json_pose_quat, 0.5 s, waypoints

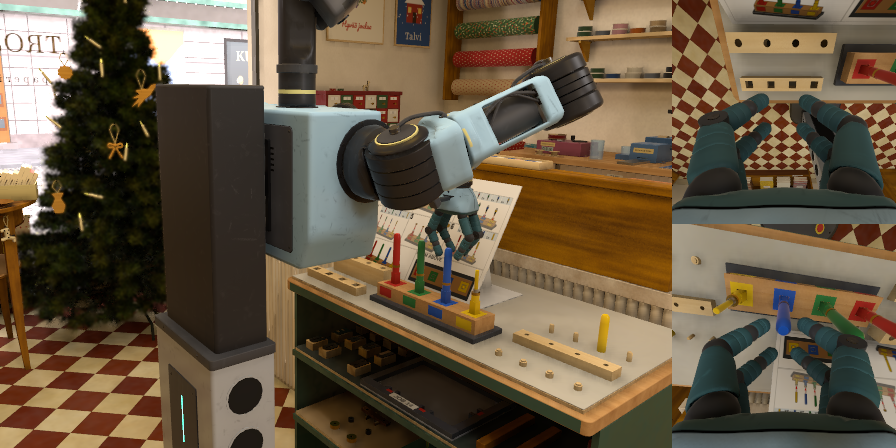R 417 -30 160, 0 0 -100, -16 99 0, 27, tips 18 -22 131, 19 22 131, -19 15 129, -19 -15 130. L 371 282 194, 0 -1 -100, 0 -100 1, 30, tips 18 23 131, 19 -23 131, -19 -23 131, -19 23 131. Base. Camera -482 -801 481, 59 77 -23, 79 -61 1
{"right": {"position": [0.417, -0.030, 0.160], "rotation": [0.000, 0.078, -0.997, 0.001], "gripper": 0.027, "thumb": [0.018, -0.022, 0.131], "index": [0.019, 0.022, 0.131], "middle": [-0.019, 0.015, 0.129], "ring": [-0.019, -0.015, 0.130]}, "left": {"position": [0.371, 0.282, 0.194], "rotation": [0.004, 1.000, 0.002, 0.000], "gripper": 0.030, "thumb": [0.018, 0.023, 0.131], "index": [0.019, -0.023, 0.131], "middle": [-0.019, -0.023, 0.131], "ring": [-0.019, 0.023, 0.131]}, "base": [0.000, 0.000, 0.000]}

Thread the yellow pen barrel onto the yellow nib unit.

{"right": {"position": [0.430, -0.056, 0.193], "rotation": [0.000, 0.255, -0.967, 0.001], "gripper": 0.032, "thumb": [0.019, -0.024, 0.131], "index": [0.019, 0.025, 0.131], "middle": [-0.019, 0.024, 0.131], "ring": [-0.019, -0.024, 0.131]}, "left": {"position": [0.371, 0.281, 0.195], "rotation": [0.000, 1.000, 0.000, 0.000], "gripper": 0.031, "thumb": [0.018, 0.025, 0.131], "middle": [-0.019, -0.022, 0.131]}}
